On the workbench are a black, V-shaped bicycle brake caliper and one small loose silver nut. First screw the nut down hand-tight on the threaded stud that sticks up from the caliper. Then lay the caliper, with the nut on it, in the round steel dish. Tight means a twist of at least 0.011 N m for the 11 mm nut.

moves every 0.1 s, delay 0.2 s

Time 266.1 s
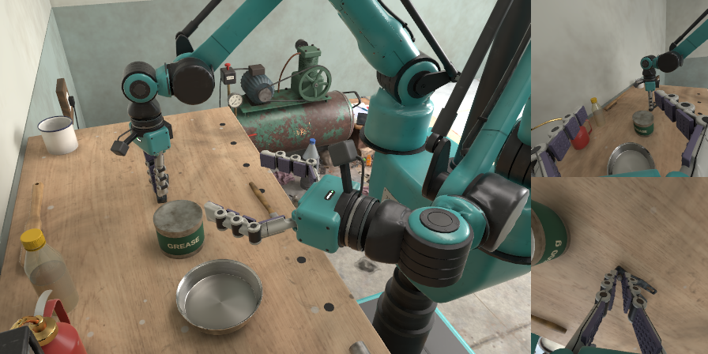C536 R438645436500600500431500572010e522526457 L490583358415507552552495586116e592506369

hold
hold
R501498500
R501498500500488500500
R501498500500466501500
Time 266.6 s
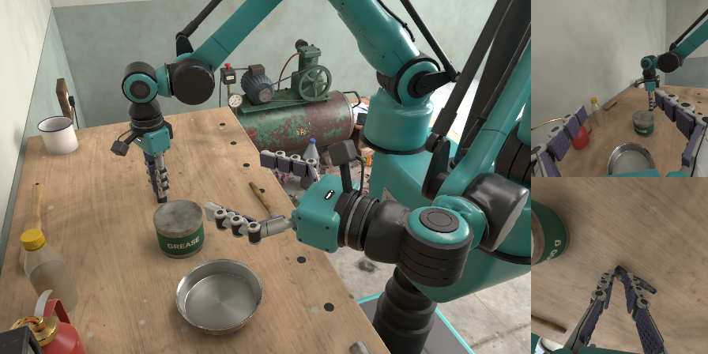C536 R438646436500600500431500572019e521526458 L490583358415507552552495586116e592506369

R501498500500447501500
R501498500500435500500
R501498500500432500500
R501499501500430500500
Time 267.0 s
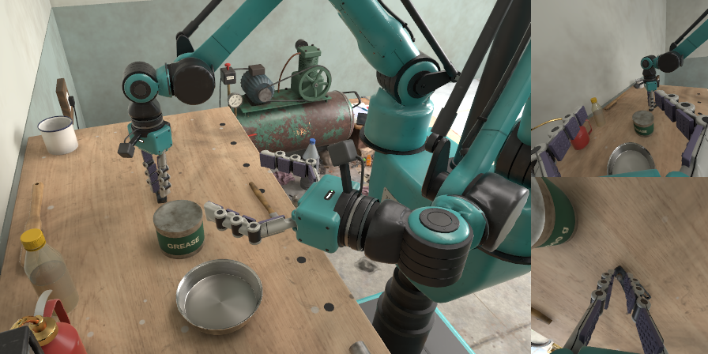C536 R438645436500600500413500549019e522526457 L490583358415507552552495586116e592506369

R501499501500430500500
R501499501500430500500
R501498500500430500500
R500498500500430500500
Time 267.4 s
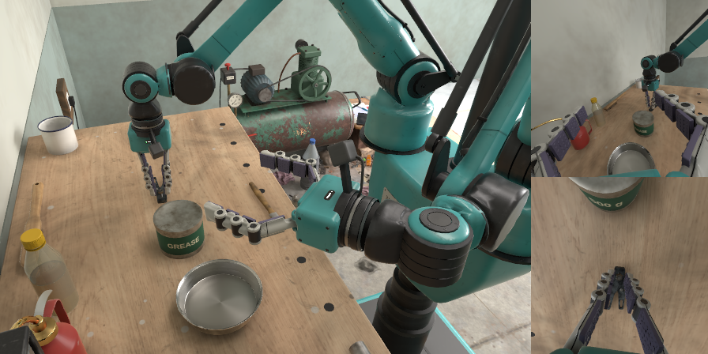C536 R438646436500600500404500472019e522526458 L490583358415507552552495586116e592506369

R500498500500430500500
R501498500500430500500
R501499501500430500500
R501499501500429501500
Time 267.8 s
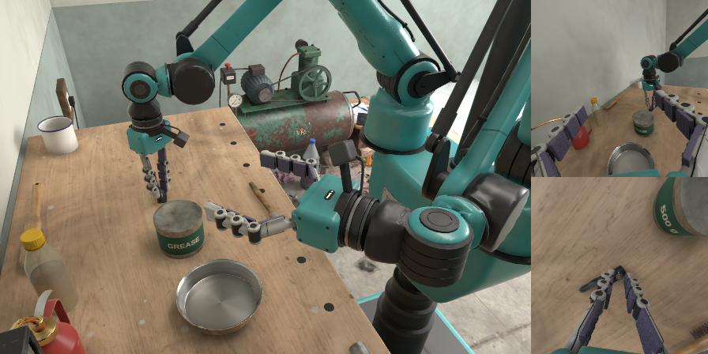C536 R438645436500600500454500411019e522526458 L490583358415507552552495586116e592506369

R501499501500429501500
R501498500500430500500
R501498500500430500500
R501498500500430500500
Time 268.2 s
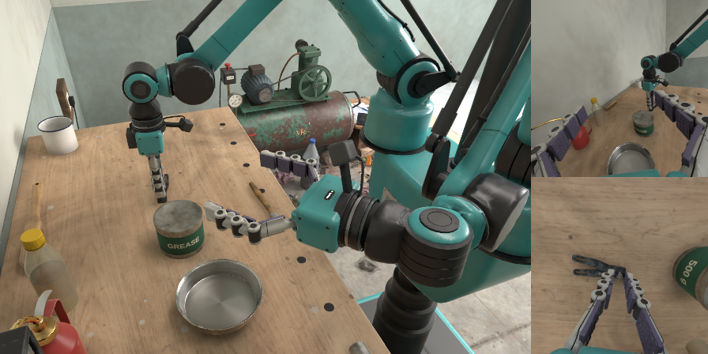C536 R438646436500600500532500405019e522526458 L490583358415507552552495586116e592506369

R501499500500430500500
R501498501500430501500
R501498501500430501500
R501498501500430501500
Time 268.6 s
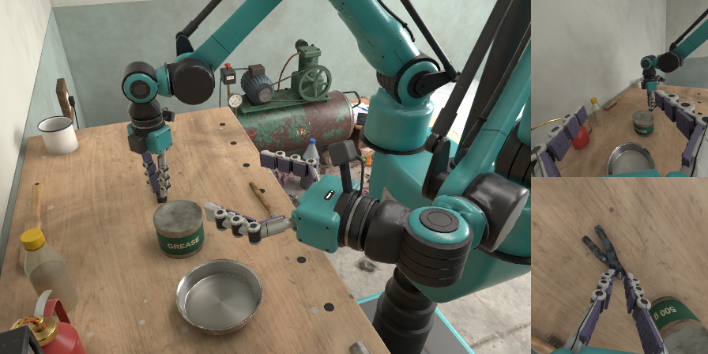C536 R438645436500600500590500457019e522526458 L490583358415507552552495586116e592506369

R501499500500430500500
R501499500500430500500
R501499500500429500500
R501498500500429500500
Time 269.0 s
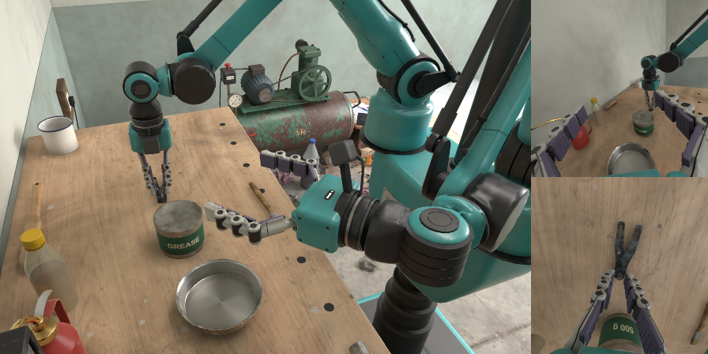C536 R438645436500600500594500535019e522526458 L490583358415507552552495586116e592506369

R501498500500442500500
R500498500500463500500
hold
hold
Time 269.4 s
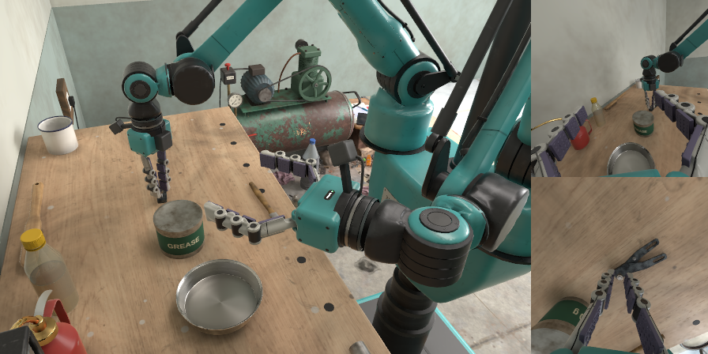C536 R438645436500600500541500591019e522526458 L490583358415507552552495586116e592506369

hold
hold
R501498501500500501489
hold
hold
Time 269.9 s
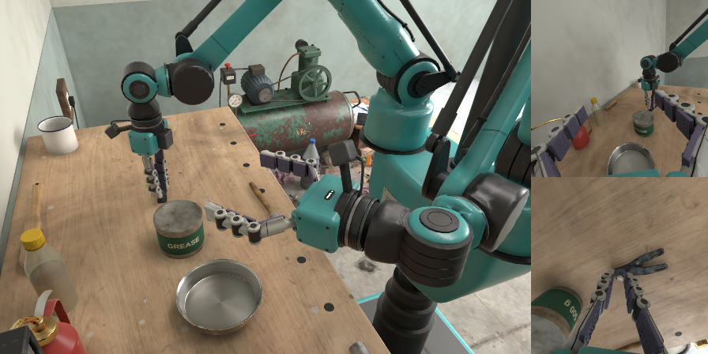C536 R438645436500600500527500596019e521526457 L490583358415507552552495586116e592506369

hold
R501499500500504500500
R501499500500523500500
R501500500500544500497
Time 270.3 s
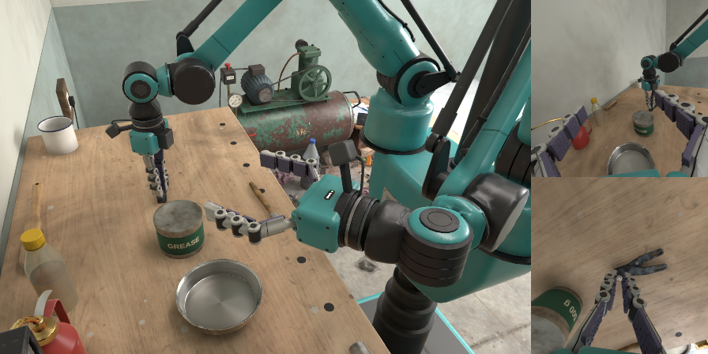C536 R438645436500600500527500596010e522526458 L490583358415507552552495586116e592506369

R501500500500560500500
R501500500500567500500
R501500500499570500500
R501500500499571500500
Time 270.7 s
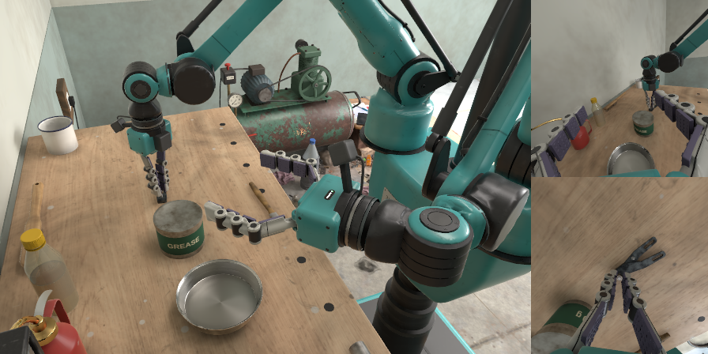C536 R438645436500600500562500579010e522526457 L490583358415507552552495586116e592506369

R501500500499571500500
R501500500500570499500
R500500500500570499500
R500500500500570499500
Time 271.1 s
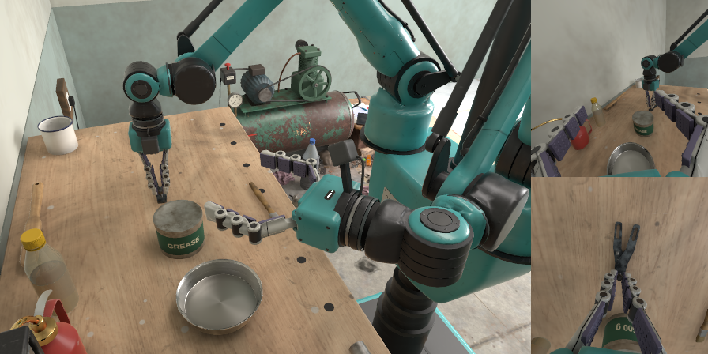C536 R438645437499600500599501510010e522526458 L490583358415507552552495586116e592506369

R500500500500570500500
R500500500500571500500
R500500500500571500500
R500500500500571500500
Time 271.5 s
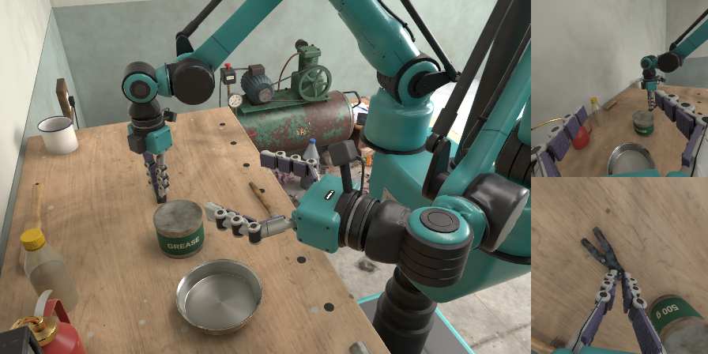C536 R438645436500600500577500436010e521526457 L490583358415507552552495586116e592506369

R500500501500570500500
R500500501500570500500
R500500501500570500500
R500500501500571500500
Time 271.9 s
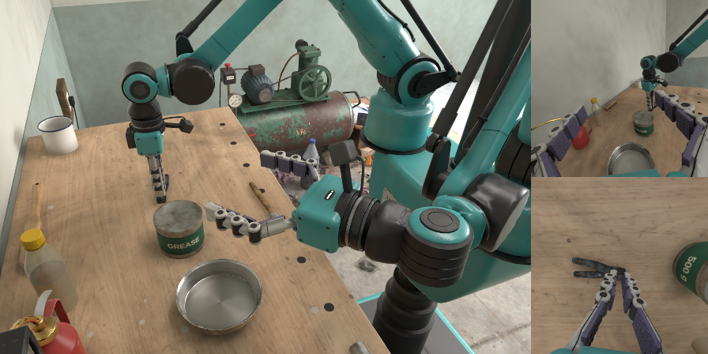C536 R438646436500600500507500400010e521526457 L490583358415507552552495586116e592506369

R501500501500571500500
R501500501500571500500
R501500502500570500500
R501500502500570500500
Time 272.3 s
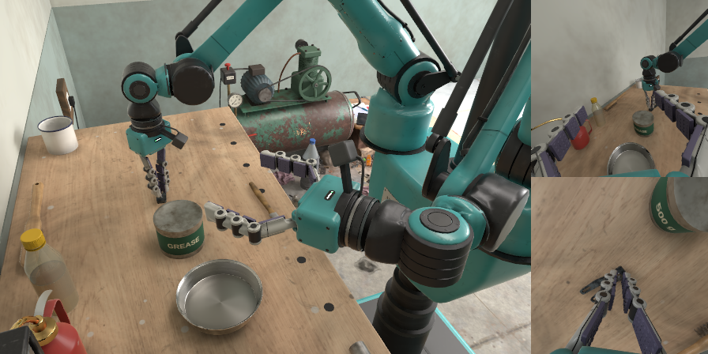C536 R438646436500600500433500426010e521527457 L490583358415507552552495586116e592506369

R501500502500570500500
R501500501500571500500
R501500501500571500500
R501499501500567500500
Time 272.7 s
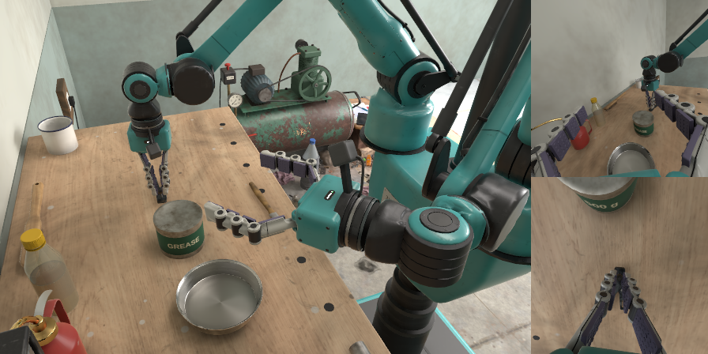C536 R438646436500600500400500497010e521526458 L490583358415507552552495586116e592506369

R501499501500548500500
hold
R501499501500510500500
hold
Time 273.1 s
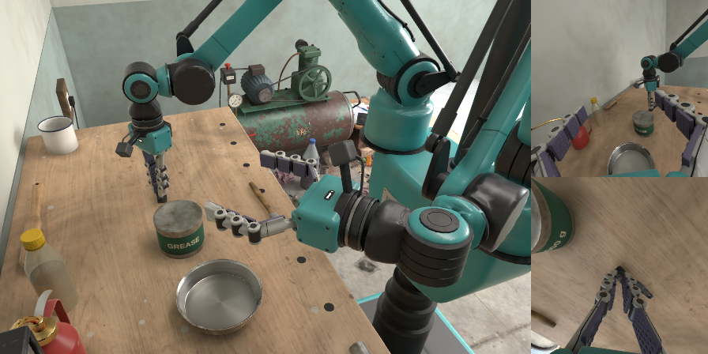C536 R438646436500600500425500566010e522526458 L490583358415507552552495586116e592506369

hold
hold
R501499501500500500509
hold
hold
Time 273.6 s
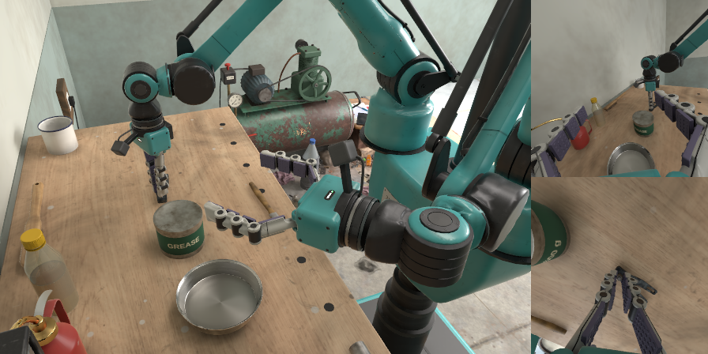C536 R438646436500600500431500572010e522526458 L490583358415507552552495586116e592506369

hold
hold
hold
R501498500500487500500
R501498500500466500500
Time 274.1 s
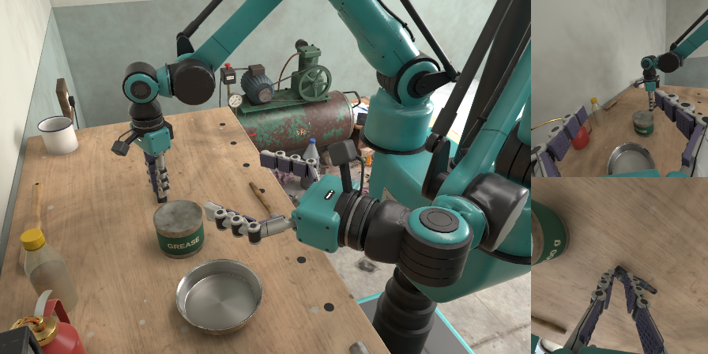C536 R438646437500600500431500572019e522526458 L490583358415507552552495586116e592506369

R501498500500447500500
R501499500500436500500
R500499500500431501500
R500499500500430501500
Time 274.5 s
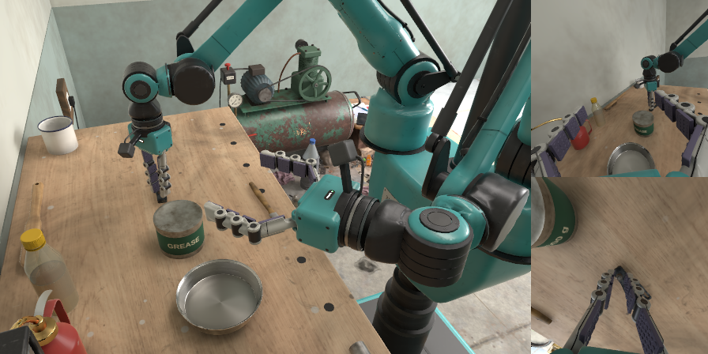C536 R438646436500600500413500549019e522526458 L490583358415507552552495586116e592506369

R501498500500430501500
R501498501500430500500
R501498501500430500500
R501499501500430500500
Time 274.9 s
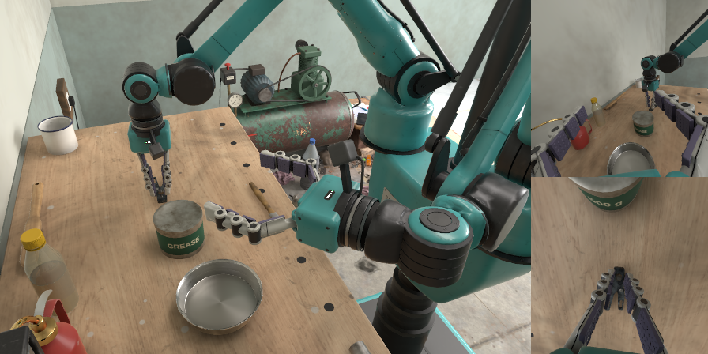C536 R438646436500600500404500472019e522526458 L490583358415507552552495586116e592506369

R501499500500430500500
R501499500500430500500
R501498500500429501500
R501498500500429501500
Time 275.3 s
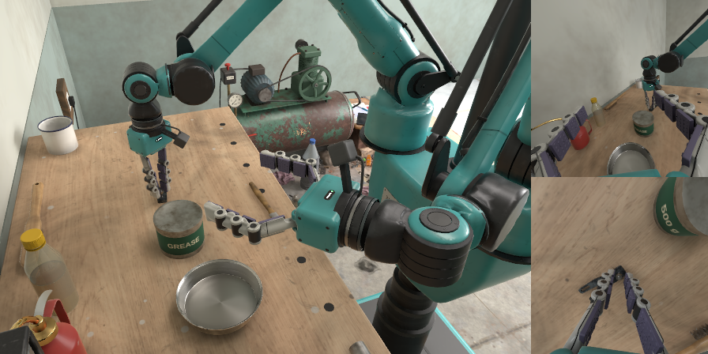C536 R438646436500600500453500411019e521526458 L490583358415507552552495586116e592506369

R501498501500430501500
R501498501500430500500
R501498501500430500500
R500499500500430500500
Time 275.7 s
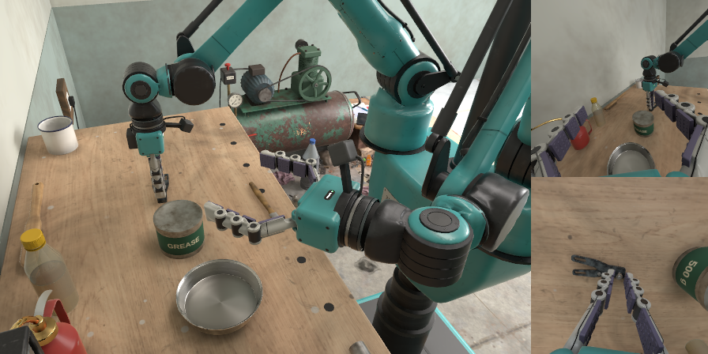C536 R438646436500600500532500405019e522526458 L490583358415507552552495586116e592506369

R501499500500430501500
R501499500500430501500
R501498500500430501500
R501498500500430500500
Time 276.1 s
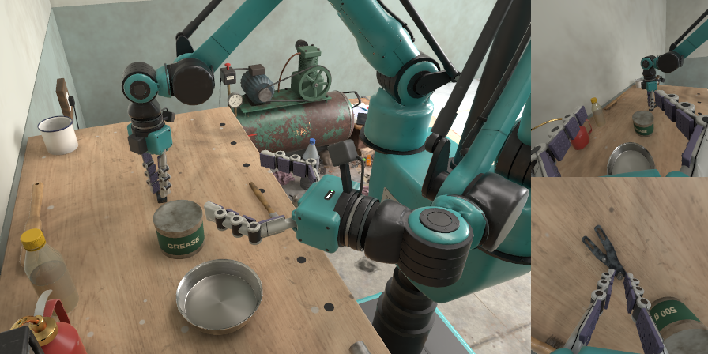C536 R438646436500600500590500457019e521526458 L490583358415507552552495586116e592506369

R501498500500430500500
R501498501500429500500
R501498501500429501500
R501498501500430501500
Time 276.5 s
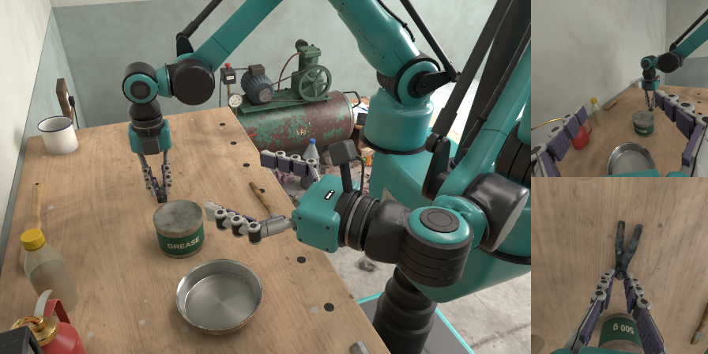C536 R438646436500600500594500535019e521526458 L490583358415507552552495586116e592506369

R501499500500442501500
R501499500500463500500
hold
hold
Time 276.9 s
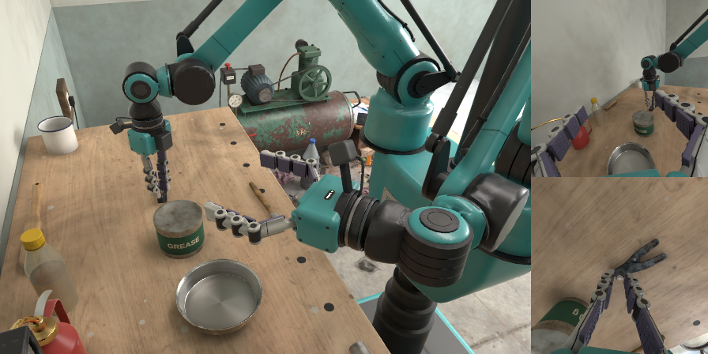C536 R438646436500600500541500591019e522526458 L490583358415507552552495586116e592506369

hold
hold
R500498501500500500489
hold
hold
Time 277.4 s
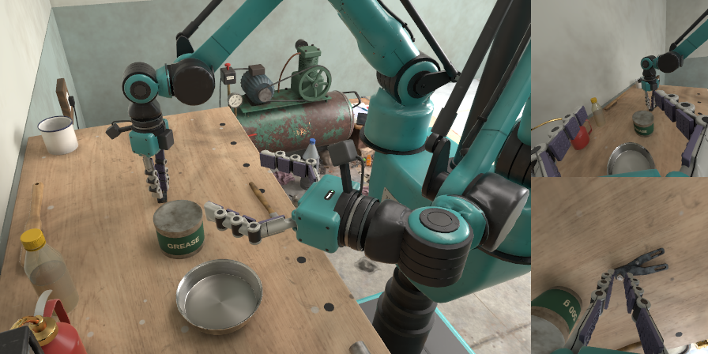C536 R438646436500600500527500596019e521526457 L490583358415507552552495586116e592506369

hold
hold
hold
R501499500500504500497
R501499500500523500500
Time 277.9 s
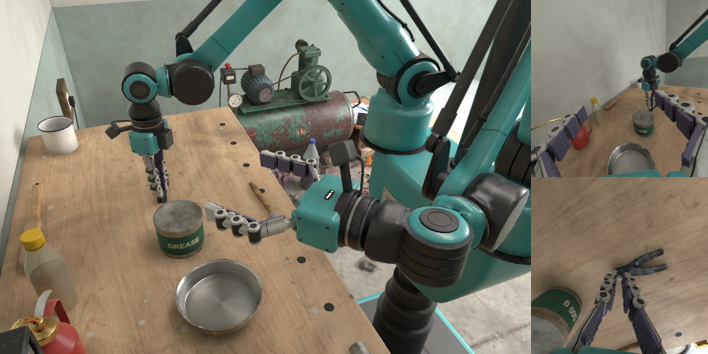C536 R438646436500600500527500596010e521527458 L490583358415507552552495586116e592506369

R501500500500544500500
R501500500500560500500
R501500500500567500500
R501500500500570500500
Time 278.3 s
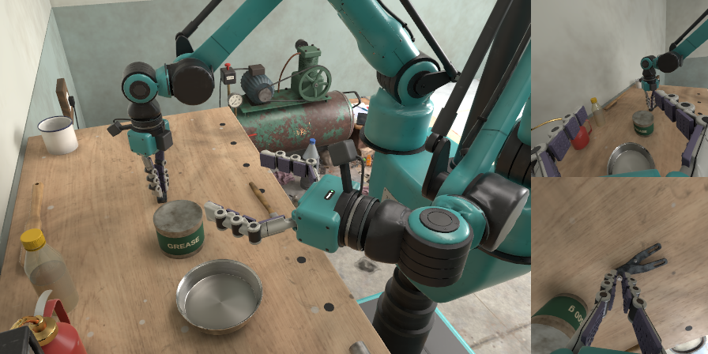C536 R438646437500600500546500589010e521527458 L490583358415507552552495586116e592506369

R501500500500571500500
R501500499500571500500
R501500499500570500500
R500500499500570500500
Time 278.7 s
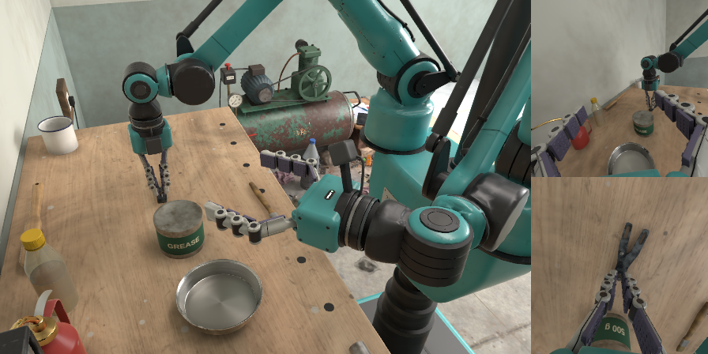C536 R438646437500600500595500530010e521526458 L490583358415507552552495586116e592506369

R500500500500570500500
R500500500500570500500
R500500500500571500500
R500500501500571500500
